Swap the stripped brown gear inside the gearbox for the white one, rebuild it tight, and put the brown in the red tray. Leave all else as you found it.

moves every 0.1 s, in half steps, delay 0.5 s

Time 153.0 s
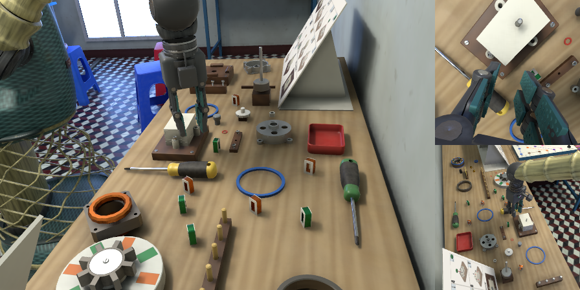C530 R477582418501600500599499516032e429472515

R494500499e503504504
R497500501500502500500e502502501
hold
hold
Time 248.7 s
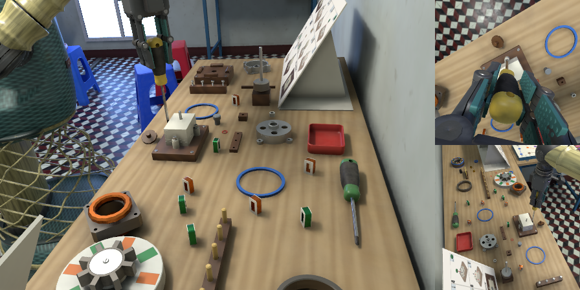C530 R463553440502600499592499538031e433494557

R505504496500610500500e528554495
R502504497500610500500e526552494
R502504497500610500500e526552494
R500504496500610500500e525552491
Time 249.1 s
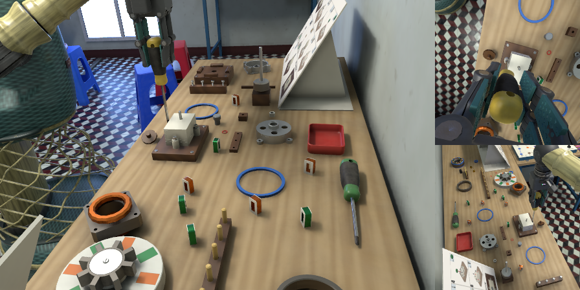C530 R464553440501600499591499458031e440505557

R500504496500594500500
R499502497500552500500
R500502500499518502500
hold
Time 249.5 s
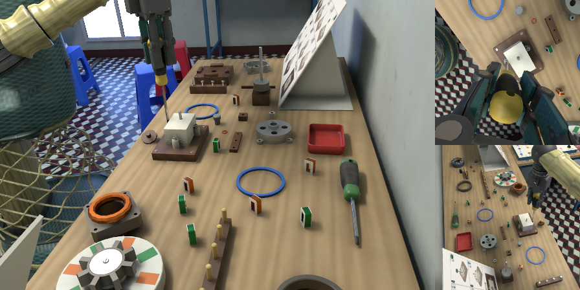C530 R465553439501600500532500405031e446515556

hold
R499494502500494500500
R499486502500480500500e496490500
R500486504500446500500e489476503
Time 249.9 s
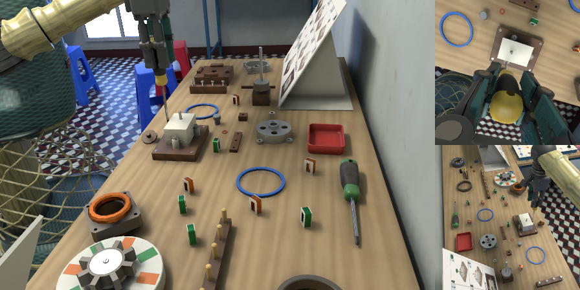C530 R465553438501600500480500402031e448520554

R499494506500412500500e482464508
R497496505499394502500
R497498505499390502500e475452511
R495496504498390499500e475454509
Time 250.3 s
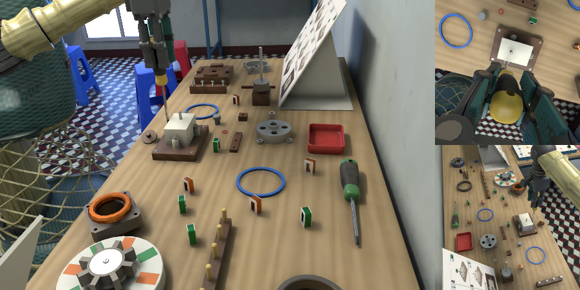C530 R465552438500600500482500402031e448519555

R494498506498392499500e473452508
R493498505500392500500e470450504
R494498503500390500500e470446501
R495500502500390500500
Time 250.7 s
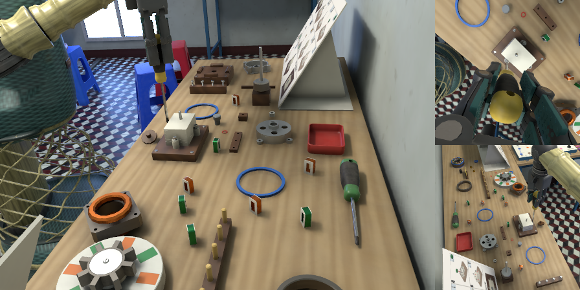C530 R465551439500600500546500411031e443510556

R495498502500392500500e466444495
R494498499498392499500e468448491
R495498497498390499500e466446488
R495498497500390500500
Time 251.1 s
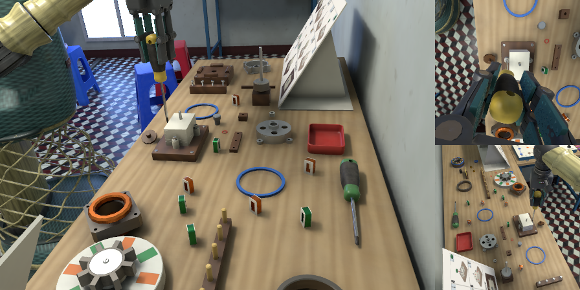C530 R464551440501600499596499472031e437499557

R495498497499388502500e459438479
R496498495498386499500e459440475
R498498495498386499500
R498498495500386500500e452436462
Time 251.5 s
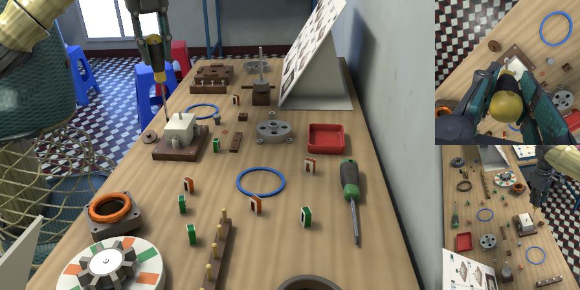C530 R463551440502600499586499551031e429487555

R500498496500384500500e452438459
R502500497500384500500e448438453
R503498495498386499500e446440449
R503496495501386498500e444442444
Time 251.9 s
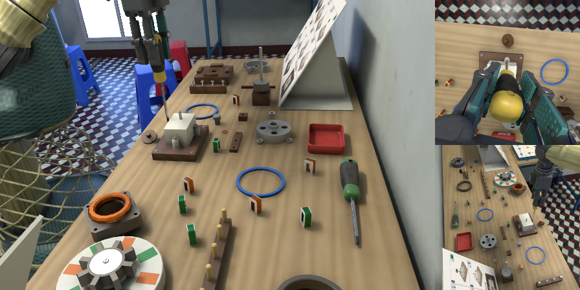C530 R462551439502600500519500598031e420473549

R505498498501386498500
R505500498500408500500e452454446
R503498499500452500500
R501498503500486500500
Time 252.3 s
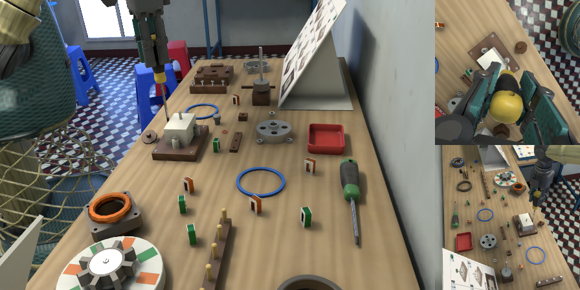C530 R462551438501600500438500578031e409460539

hold
hold
hold
hold
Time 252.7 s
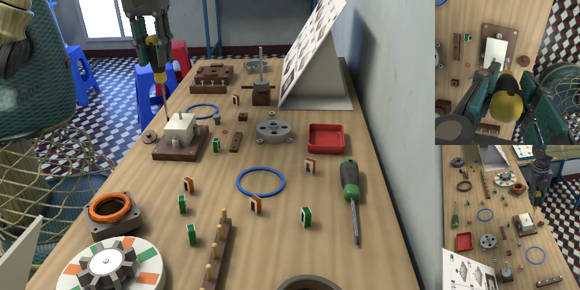C530 R463551437501600501401501517031e400451529

R501500498
R499508497500506500500
R498516499500518500500e517514510
R497512501500556500500e535530536
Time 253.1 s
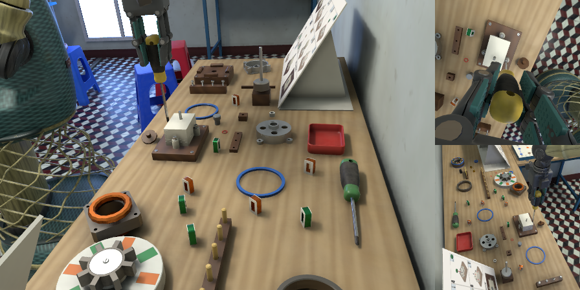C530 R463551437501600501401501515031e400451529

R497506505500594500500e551548556
R499504506499612502500e557560566
R499504506499616502500e558566564
R499504506497616501500e557566559
R498504508497616501500e556568556
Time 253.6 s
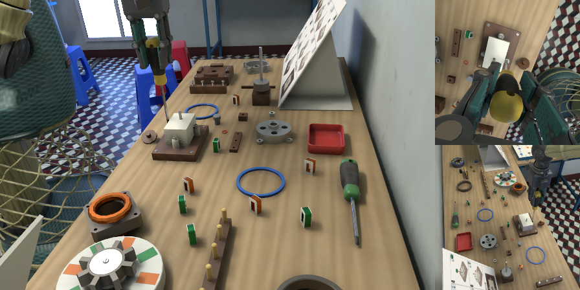C530 R463553437501600501403501526031e404454531

R501504507499616502500e554572551
R502504508499616502500
R503504506499616502500e548572538
R503504506499614502500e548572533
